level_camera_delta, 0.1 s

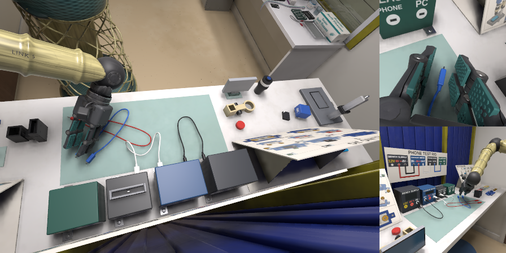R -221 566 195, -34 65 -68, -89 1 46, 32. Base. Camera 1426, 18 88 45, 98 -20 0

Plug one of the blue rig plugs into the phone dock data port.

R498501502497500499500 B500500500
